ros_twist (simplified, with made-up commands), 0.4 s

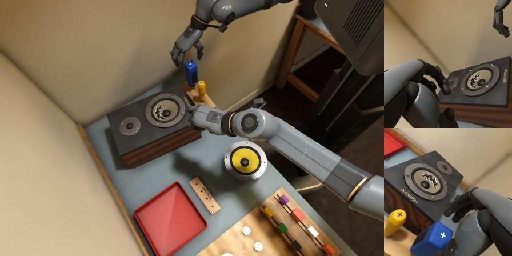R 495 -230 242, 0 0 -100, 94 33 0, 65, tips 17 6 124, 27 87 125, 6 87 125, -16 88 121. L 518 77 280, 27 -22 -94, -76 55 -35, 11, tips 18 -27 108, 26 -65 109, 6 -44 74, -13 -41 67. Base. Camera 558 442 928, -2 -48 -87, -98 19 -9

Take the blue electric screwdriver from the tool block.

right_twist: {linear: {x: -0.001, y: -0.002, z: -0.101}, angular: {x: 0.00, y: 0.00, z: 0.00}}
right_gripper: {position: 0.065}
right_thumb: {thumb_x: 0.000, thumb_y: 0.000, thumb_z: 0.000}
right_index: {index_x: 0.000, index_y: 0.000, index_z: 0.000}
right_middle: {middle_x: 0.000, middle_y: 0.000, middle_z: 0.000}
right_ring: {ring_x: 0.000, ring_y: 0.000, ring_z: 0.000}
left_twist: {linear: {x: 0.000, y: 0.000, z: 0.000}, angular: {x: 0.00, y: 0.00, z: 0.00}}
left_gripper: {position: 0.011}
left_thumb: {thumb_x: 0.000, thumb_y: 0.000, thumb_z: 0.000}
left_index: {index_x: 0.000, index_y: 0.000, index_z: 0.000}
left_middle: {middle_x: 0.000, middle_y: 0.000, middle_z: 0.000}
left_ring: {ring_x: 0.000, ring_y: 0.000, ring_z: 0.000}
cmd_vel: {linear: {x: 0.000, y: 0.000}, angular: {z: 0.000}}
